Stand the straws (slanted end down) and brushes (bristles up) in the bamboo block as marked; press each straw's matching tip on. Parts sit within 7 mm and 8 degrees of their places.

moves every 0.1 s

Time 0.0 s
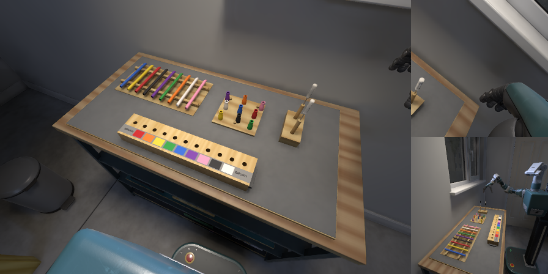C555 R599553321499600500535500594096t515488623i521606624m504606625r487607622l472604602e623552239 E520555

R498499499
hold
Ri501500500r500489501l500498501
Ri502500500m501500500r500458494l502476507
Ri502500500m502500500r502437467l506446496
Rm502500500r503450447l507439468
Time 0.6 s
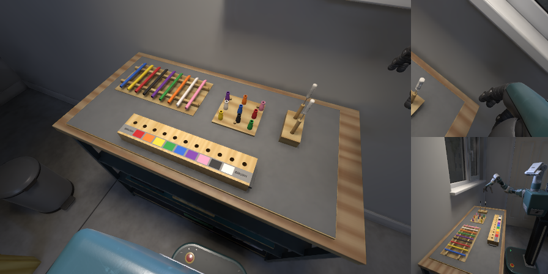C555 R599553321499600500535500594096t515488623i523605624m505606625r488550602l476562606e623552239 E520555

Rr502477457l505462455
Rl501489465
Rl500500486
Rr500500498l501500497
R499498500r500500498l501500498
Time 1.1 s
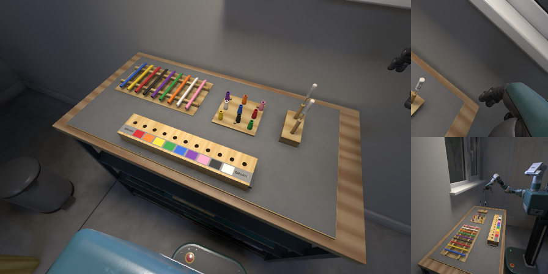C555 R599553321499600500535500594096t515488623i523606624m506606625r490539570l479538563e623552239 E520555

R499494500r500500498e500495499
R499487499r500500498l500500498e500487499
R498481499r500500498e501482497
R498477499l500500499e500479500
R499473499r500501499l500501499e500478501
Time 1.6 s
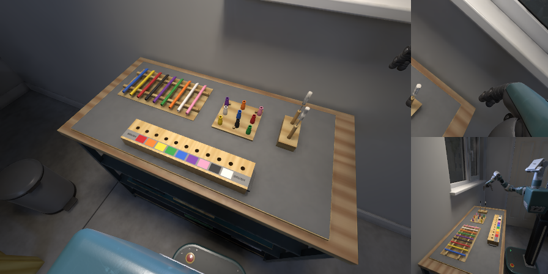C555 R599552321499600500535500594096t515488623i523606624m506606625r490539567l479538561e623552239 E520555

R499477499r500501499e500481500
R498480500e500482499
R498480500e500481498
R498477499e500478498
R499477499e501479497
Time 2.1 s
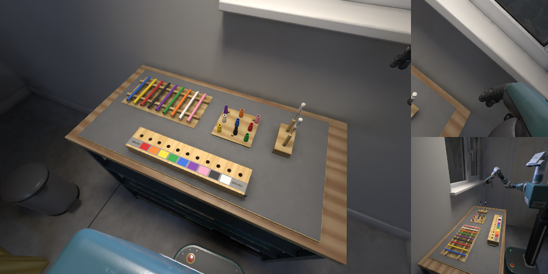C555 R599551321499600500535500594096t515488623i523606624m506606625r490540566l479539560e623553240 E520555

R499478499e500479499
R499479499e500479499
R498479500e500479498
R498478500e500478498
R498476499e500478499
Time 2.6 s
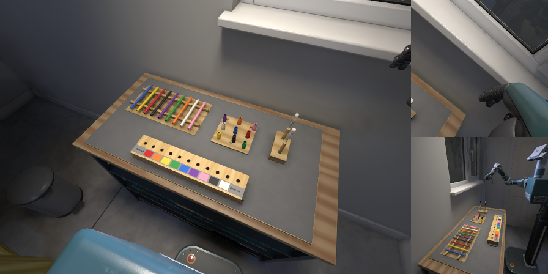C555 R599551322499600500535500594096t515488623i523606624m506606625r490540566l479539560e623553239 E520555

R498476499e500478498
R498477499e500478498
R499479499e500478497
R499483499e501481496
R498489499e501487496
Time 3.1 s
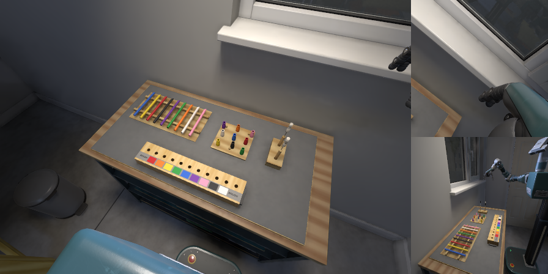C555 R599552321499600500535500594096t515488623i523606624m506606625r490540566l479539560e623553239 E520555

Re500495499
hold
hold
hold
hold
B500503500
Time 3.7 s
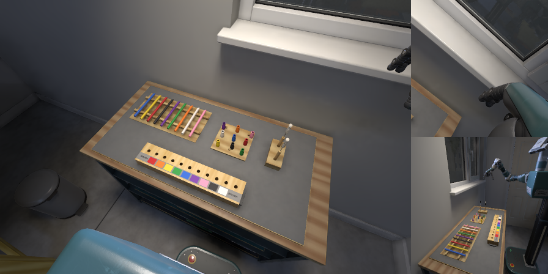C555 R599553321499600500535500594096t515488623i523606624m506606625r490540566l479539560e623553239 E520555

B499509500
B499519500
B498529500
B498538500
B497546501
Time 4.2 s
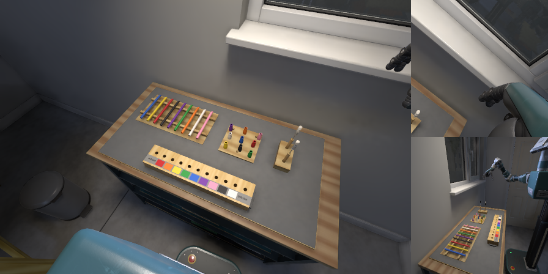C555 R598553322499600500535500594096t515488623i523606624m506606625r490540566l479539560e622552240 E520555

B497553501
B497558501
B496563500
B496566500
B496569500
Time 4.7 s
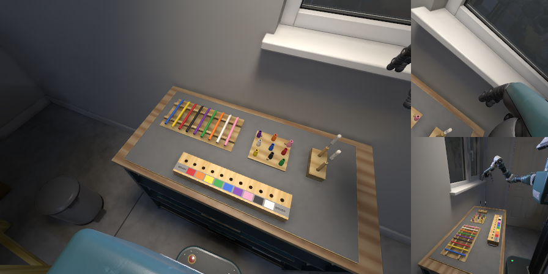C555 R598553321499600500535500594096t515488623i523606624m506606625r490540566l479539560e623552239 E520555

B496570501
B496570501
B496568501
B496564500
B497560500
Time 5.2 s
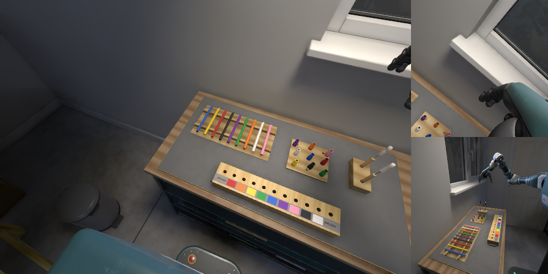C555 R599553321499600500535500594096t515488623i523606624m506606625r490540566l479539560e624552238 E520555

B497555500
B497548501
B497541501
B498533500
B499524500
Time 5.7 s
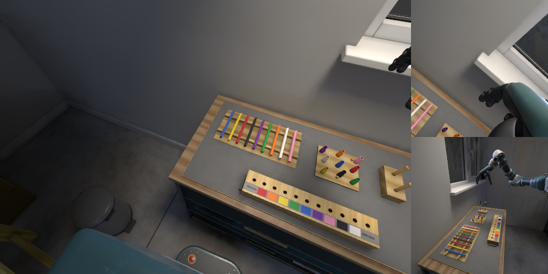C555 R600553321499600500535500594096t515488623i523606624m506606625r490540566l479539560e624553238 E520555

B499514500
hold
hold
hold
hold
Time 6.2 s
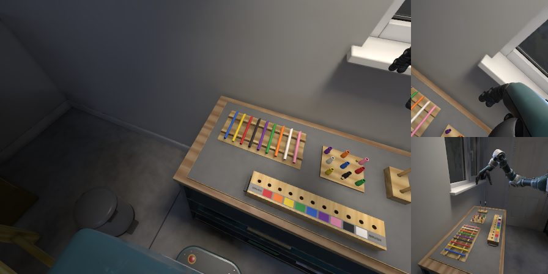C555 R600553321499600500535500594096t515488623i523606624m506606625r490540566l479539560e623553238 E520555

hold
hold
hold
hold
hold
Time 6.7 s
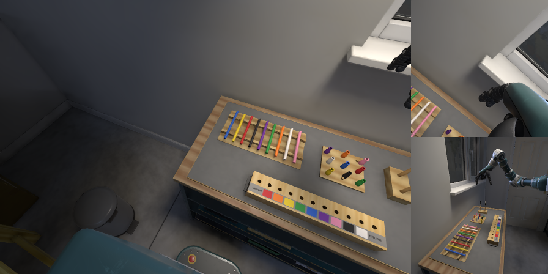C555 R599553321499600500535500594096t515488623i523606624m506606625r490540566l479539560e623552239 E520555

E489499
E464497
E432494
E406491
R498499499 E399491
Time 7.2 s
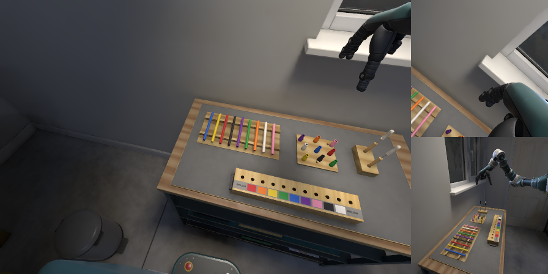C554 R576553340499600500513500599096t515488623i523606624m506606625r490540566l479539560e618553265 E508554

E414492
E445495
hold
hold
hold
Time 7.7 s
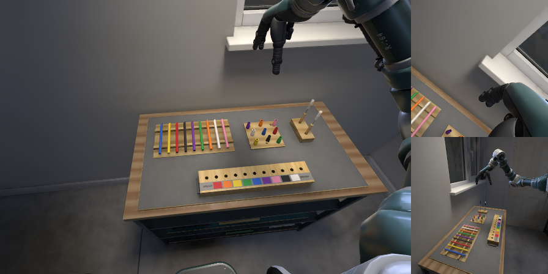C553 R539554356499600500483500599096t515488623i523606624m506606625r490540566l479539560e602553298 E490552

hold
hold
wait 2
R499494499e501495499
R499486499e501487499
R498481498e501482499
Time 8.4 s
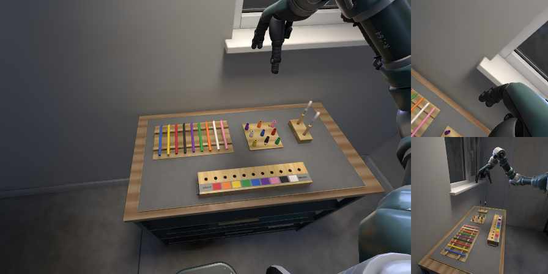C553 R539553357499600500483500598096t515488623i523606624m506606625r490540566l479539560e602554298 E490552

R498484498e501485499
R499491498e502492498
hold
hold
hold
hold
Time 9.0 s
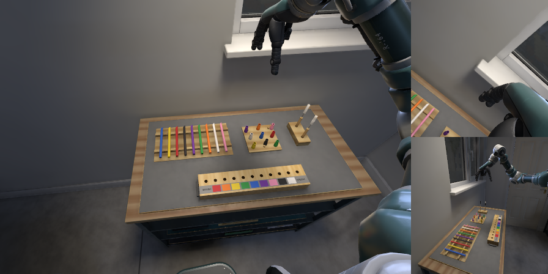C553 R539554357499600500483500598096t515488623i523606624m506606625r490540566l479539560e602553298 E490552

hold
hold
R496500498499500502500
R493502498498500504500
R491503498496500507500
R488503497495500510500
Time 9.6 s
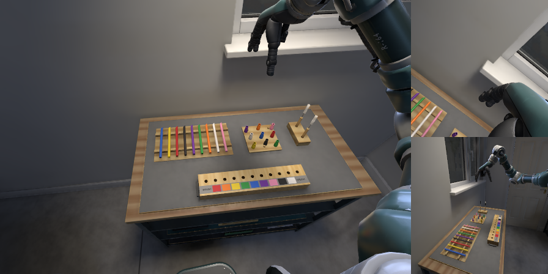C553 R536555356491600495483503598096t515488623i523606624m506606625r490540566l479539560e602554298 E490552

R485503496494500513500
R482503495492501515500
R480502495490501518500
R478500495488502521500
R477498494485502523500e500511498
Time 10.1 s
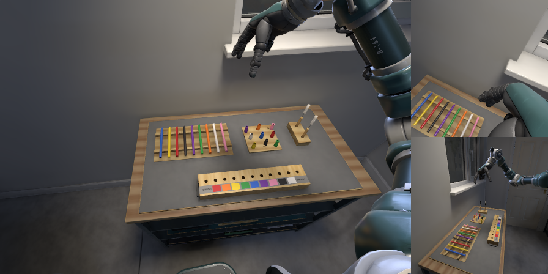C553 R525556353460589478481515597096t515488623i523606624m506606625r490540566l479539560e601559298 E490552

R476495494483503525500e500511498
R477490494481504528500e499514498
R479486495479505530500e500515497
R481480498476506532500
R485474501473508535500
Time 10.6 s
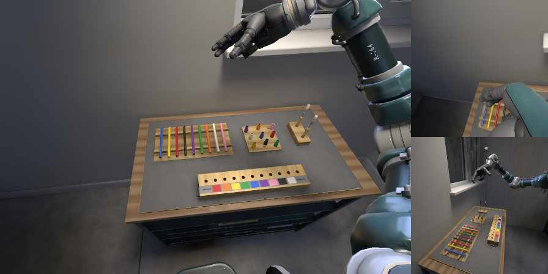C553 R512546351420541456473541587096t515488623i523606624m506606625r490540566l479539560e600566298 E490552

R488468507470509539500e498520495
R493464515469510541500e498521494
R496464521472511539500e497519495
R498468523477512535500e497517496
R501472524481513532500e497517495
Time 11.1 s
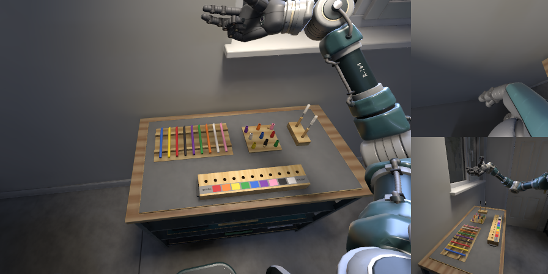C553 R510525362413460473453555569096t515488623i523606624m506606625r490540566l479539560e598575295 E490552

R505476524482513531500e497516495
R509479525482513531500e497514495
R515483526481513531500
R521489527480513531500
R527496527479513532500
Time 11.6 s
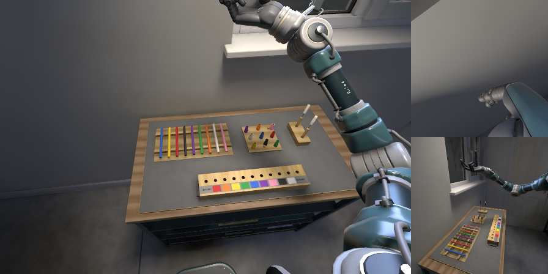C553 R520515378448415514438548562096t515488623i523606624m506606625r490540566l479539560e597583293 E490552

R531503526479513533500
R535509524479513534500
R538513521480513535500
R541517517481513535500
R542519512481513536500e487522496
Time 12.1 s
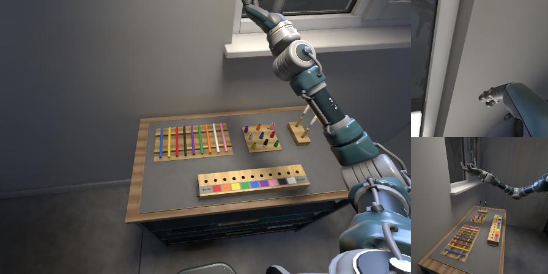C553 R543522393513416553427528562096t515488623i523606624m506606625r490540566l479539560e594590290 E490552

R542523506480513536500e481525497
R540531503477512536500e478527497
R543545502473510538500e477527495
R554565502470509546500e481525491
R567580501471510554500e490520486
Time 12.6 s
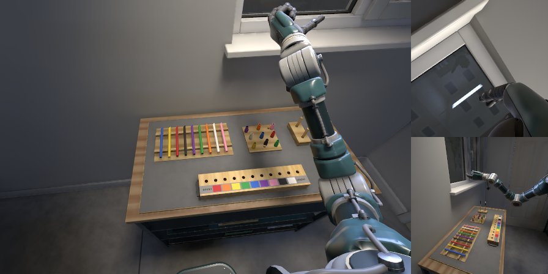C553 R572550396567482572427503568096t515488623i523606624m506606625r490540566l479539560e585603287 E490552

R572581498476512557500e498514485
R568572493483515554500e504508486
R559562487488518549500e506505487
R551555483491519545500e507504488
R544550480492520542500e507503489
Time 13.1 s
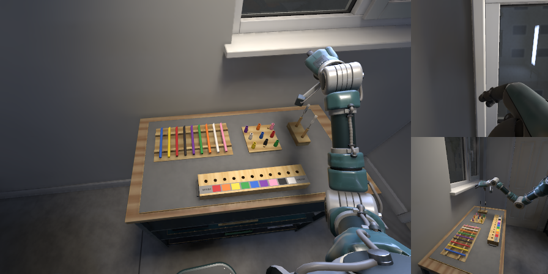C553 R605590391559565548464468588096t515488623i523606624m506606625r490540566l479539560e586609279 E490552

R539545478493520540500e507502489
R534540476495520537500e506502489
R530535476496520534500e506502490
R525530477496519531500e506501491
R521526478497518528500e506500492
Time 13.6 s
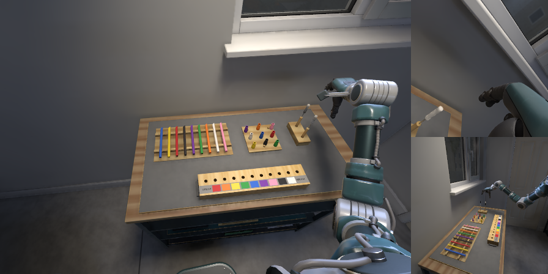C553 R620611378518595526518470594096t515488623i523606624m506606625r490540566l479539560e590610273 E490552

R518522479497517525500e505500492
R516519481497516522500e504500494
R513515483498514520500e504499495
R510512485499512517500e504499495
R508509487499510513500e503499496
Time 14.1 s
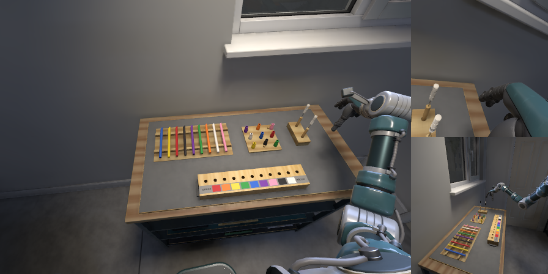C553 R627621370486596522550487586096t515488623i523606624m506606625r490540566l479539560e591611268 E490552

R506507490499508510500e503499498
R504505492499506508500e503499499
R502503495499504505500
R501500497
hold
hold
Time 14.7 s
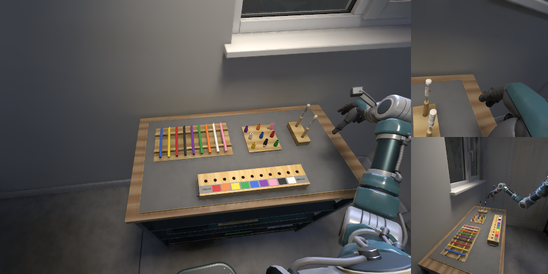C553 R628623367478595522558494582096t515488623i523606624m506606625r490540566l479539560e592611267 E490552

hold
hold
hold
R498498498
R498498497
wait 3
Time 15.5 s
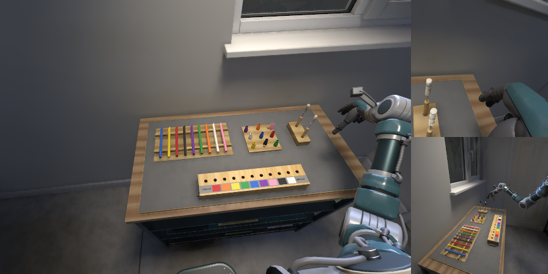C553 R628623367478595522557494582096t515488623i523606624m506606625r490540566l479539560e592611267 E490552

R499505502500497500500t500505501i500491501m500494500
R499512505501493500500t500511501i500486501m500489500
R500520508501490500500t500511501i501486500m500488500
R500525510501487500500t500513500i501489500m500488500
R499528512501486500500t500512500i500488500m500488500
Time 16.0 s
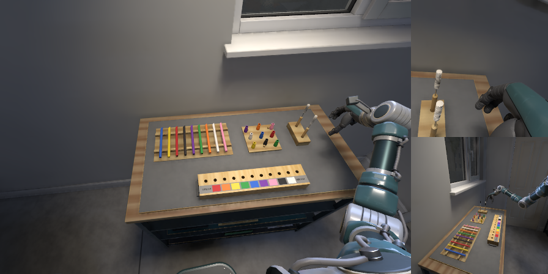C553 R628633371475595519543493590071t515503624i524587625m506591625r490540566l479539560e593610269 E490552

R499528512501486501500t500512500i500487500m500488500
R496526510501488501500t500513500i500488500m500488500
R494521508501491500500t500511500i500488500m500488500
R491515505501495499500t500510500i500495500m500488500
R490509503t500509500i500495500m500493500
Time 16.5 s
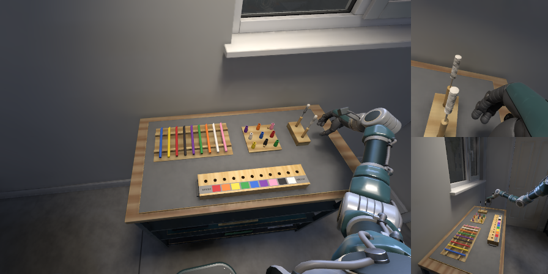C553 R625645376471595516527492596036t515520624i524571625m506572625r490540566l479539560e592607275 E490552

R493505500t500504500i500496500m500495500
R497501499500500500500t500503500m500497500
Rt500500499i500499500m500499500
Rt500508498i499496499m500496498r500500499l500500499
R498499499t500502500i500501500m500499500l501500500
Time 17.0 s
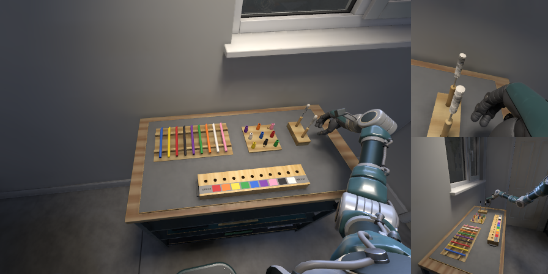C553 R624646377471595516527492596027t515525624i524567625m506568625r490540566l479539560e591607275 E490552

R492502500t500504500i500498500m500497500l500500499
R486506502t501509498i500495499m500495499r500500497l500500498
R483509503t500499500i500501500m500501500r500500501l500499500
R482508504501501501500r500500501l500500501
R483506504t499494502
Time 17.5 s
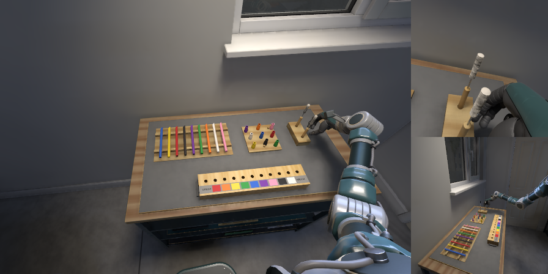C553 R617650379471594516528492596024t515528624i524567625m506567625r490540566l478539559e588610275 E490552

R486503502
R492501500
hold
hold
Rt500506500i500496500m500496500
hold
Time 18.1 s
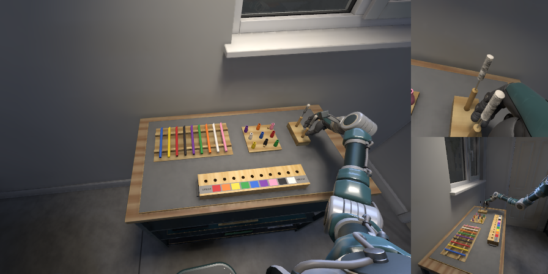C553 R614650379471594517528492596022t515529625i524565625m506566625r490540566l478539560e586612274 E490552

Rt500506500i500496500m500496500
Rt500505500i500496500m500496500
Rt500505500i500496500m500496500
Rt500505500i500495500m500496500
Rt500505500i500495500m500496500
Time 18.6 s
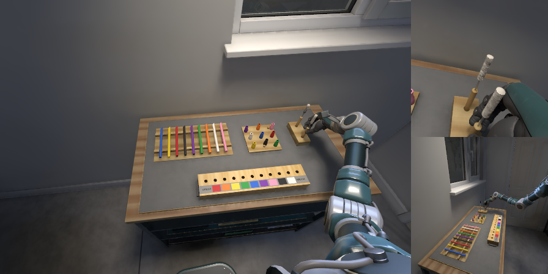C553 R615650379471594517528492596008t515537625i524559625m506559625r490540566l478539560e586611274 E490552

Rt500505500i500495500m500496500
Rt500501500m500495500
Rt500504498i500499499m500499499
Rt501509496i499497498m500498498r500501498l501500498
Ri499498499r500500497
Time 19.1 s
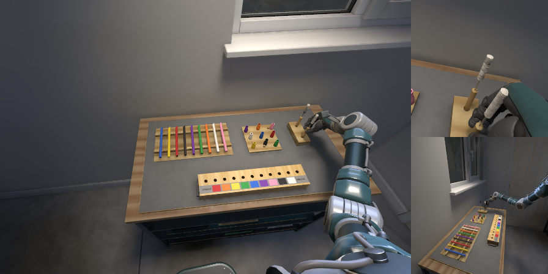C553 R615650379471594517528492596004t515539624i524557625m506558625r490540565l479539559e586611274 E490552

Rt501508498i499497499m500497499r500500497l501500497
Ri499496499r500500497
Rr500500497l500500498
Rr500500497l500500498
hold
R499494499r500501497l501501498
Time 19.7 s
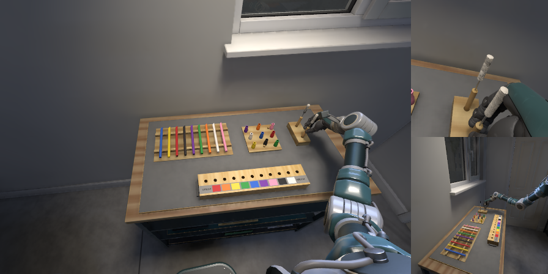C553 R615650379471594517528492596004t515539624i524557625m506558625r490540560l479539555e586611274 E490552

R498485499
R498476499
R498472498r500501499l500501499
R490472494500496500500
R475476488500490500500
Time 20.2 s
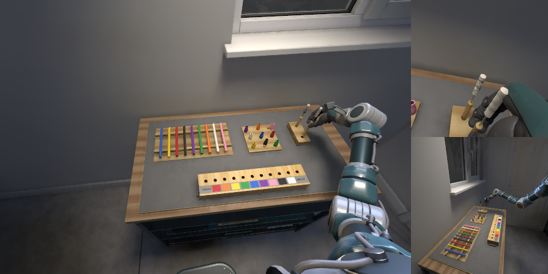C553 R613639379471594516526492596004t515539624i524557625m506558625r490541558l479541553e588610274 E490552

R463482482500485500500
R457488479500482500500
R455492478500481499500
R454494478500481500500
R454495478500481500500
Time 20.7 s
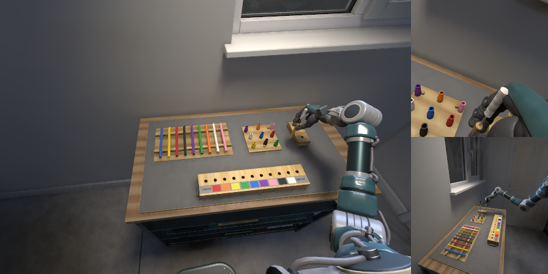C553 R592633368469595507496491600004t515539624i524557625m506558625r490542558l479541553e587615266 E490552

R455496478500481500500
R455497477500481500500e493506494
R454497478500481500500
R454498478500481500500
R454499478500481500500
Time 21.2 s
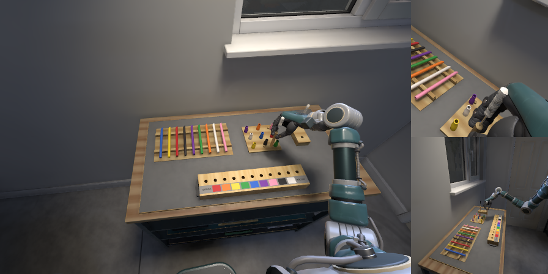C553 R568631357470595497462491592004t515539624i524557625m506558625r490542558l479541553e584619262 E490552

R455499478500481500500t500506498m500496498r499501499
R455500478500481500500
R455501478499481500500
R455501478499482500500e490506503
R455501478500482500500e488506503
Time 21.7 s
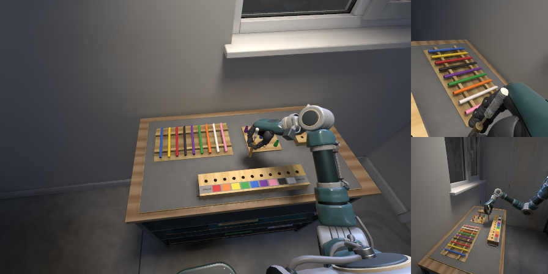C553 R544631345474596487433492574004t515539624i524557625m506558625r490542557l479541552e581621262 E490552

R455502477500481500500e488505504
R455502477500481500500
R454503478500482500500
R454504478500482500500
R455504478500482500500
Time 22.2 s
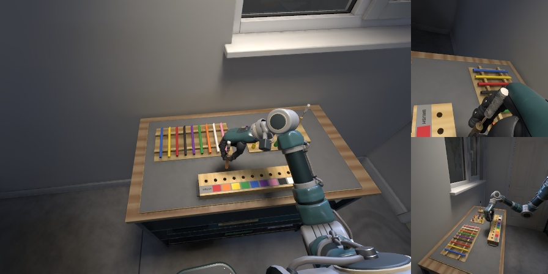C553 R520633333480596479412492546004t515539624i524557625m506558625r490542557l479541552e574623264 E490552

R458504480500483500500
R463506482500485500500
R472508486500488500500
R482509490500492500500e489504500
R490508494
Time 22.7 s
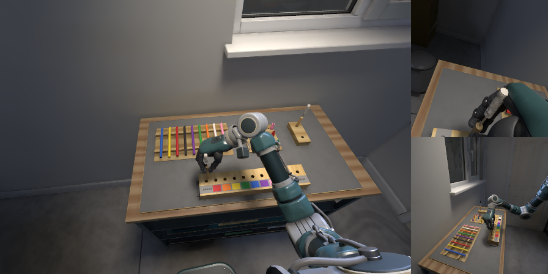C553 R503637325487596476403493523004t515539624i524557625m506558625r490542557l479541552e567625268 E490552

R495504496500499501500
R499501498
hold
hold
hold
R499500499500498500500
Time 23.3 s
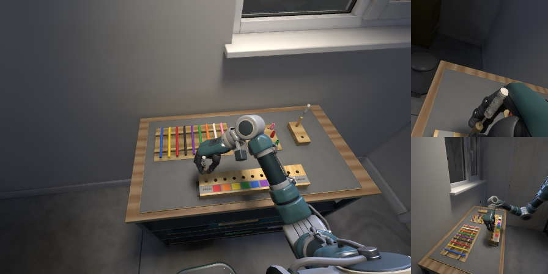C553 R502638325486596475403492522004t515539624i524557625m506558625r490542557l479541552e566625267 E490552

R500501499500496501500
R501501499500495502500
R501501498500494502500
R501501498500494501500
R500501498500494501500
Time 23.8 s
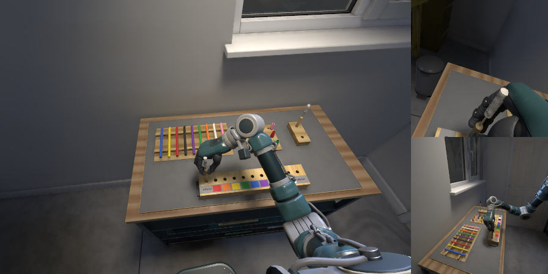C553 R502639324486596474401489513004t515539624i524557625m506558625r490542557l479541552e567625269 E490552

R500502498500495502500
R500503498501497501500
R500504499501498500500
R499505499500499500500
hold
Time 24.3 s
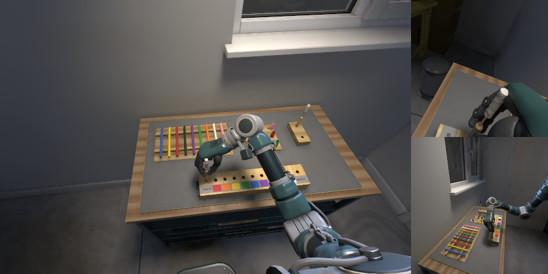C553 R503640324486596474401488507004t515539624i524557625m506558625r490542557l479541552e567624269 E490552

hold
hold
R499504499
R499509499500501500500
R499513498
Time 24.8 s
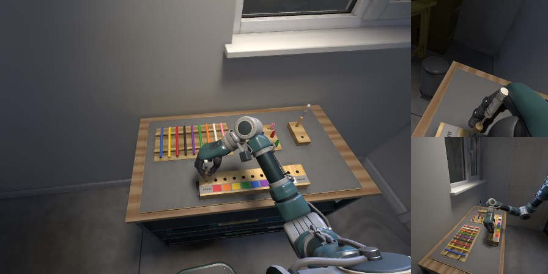C553 R503644324486595474401488508004t515539624i524557625m506558625r490542557l479541552e567625268 E490552

R500515498
R500514499
R499511499
R499506499
hold
